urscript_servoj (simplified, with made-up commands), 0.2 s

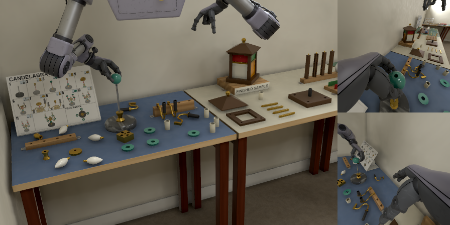R joints 4 47 129 82 -83 -6, 395 -256 439, -21 25 -95, 66 75 5, 96, tips 15 -12 123, 26 105 124, 5 106 125, -11 40 66, -27 38 60. L joints -28 24 126 60 -65 -6, 281 189 256, -25 -52 -82, -91 42 1, 44, tips 14 -16 124, 23 -75 125, 5 -75 125, -12 -42 56, -28 -40 51. Torso joints 772. Base. Camera -1501 -37 831, 92 -1 -40, -3 -100 -5
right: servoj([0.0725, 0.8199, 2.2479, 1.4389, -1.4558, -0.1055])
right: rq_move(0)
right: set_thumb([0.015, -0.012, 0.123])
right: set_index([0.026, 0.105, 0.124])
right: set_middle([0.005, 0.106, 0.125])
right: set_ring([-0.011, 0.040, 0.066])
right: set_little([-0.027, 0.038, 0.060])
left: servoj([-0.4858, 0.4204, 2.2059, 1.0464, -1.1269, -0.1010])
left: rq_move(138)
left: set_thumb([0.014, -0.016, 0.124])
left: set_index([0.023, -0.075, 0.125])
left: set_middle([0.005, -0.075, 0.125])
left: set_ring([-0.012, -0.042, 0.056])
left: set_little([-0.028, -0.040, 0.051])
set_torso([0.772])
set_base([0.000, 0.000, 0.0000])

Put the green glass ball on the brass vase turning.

right: set_little([-0.027, 0.038, 0.061])
left: servoj([-0.4800, 0.4107, 2.1916, 1.0454, -1.1284, -0.1137])
left: rq_move(176)
left: set_thumb([0.017, -0.043, 0.118])
left: set_index([0.022, -0.062, 0.122])
left: set_middle([0.005, -0.062, 0.121])
left: set_ring([-0.011, -0.041, 0.056])
left: set_little([-0.027, -0.040, 0.051])
set_base([0.000, 0.000, 0.0002])
